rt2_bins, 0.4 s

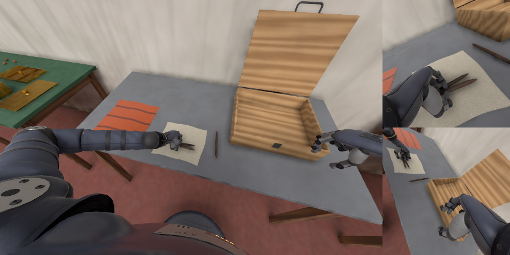R 410 -330 1055, 0 0 -100, 82 57 0, 39, tips 15 20 124, 24 74 125, 6 74 125, -10 40 66, -22 39 60. L 465 174 808, 0 -31 -95, -100 1 0, 2, tips 18 -34 106, 19 -57 108, 7 -45 63, -10 -43 56, -22 -42 51. Base. Head 15 52. Camera 123 19 1439, 60 16 -79, 26 -97 0

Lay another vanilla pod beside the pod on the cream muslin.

0 128 128 128 128 128 128 150 128 128 128 128 128 128 128 128 128 128 128 128 128 128 128 128 128 128 128 128 128 238 129 134 129 126 119 132 128 128 128 128 128 128 128 128 128 128 128 128 128 128
